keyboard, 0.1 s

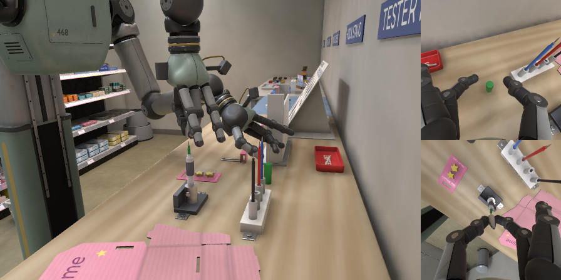R -48 145 595, 0 100 1, 51 1 -86, 6, tips 0 -11 143, 23 85 143, 0 13 147, -23 87 141. L 128 231 702, 57 60 -56, -70 0 -71, 45, tips 0 32 145, 23 -103 129, 0 -31 147, -23 -100 132. Camera 1134, -1 27 96, 100 3 0

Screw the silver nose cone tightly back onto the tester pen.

R> f2 k1 x6
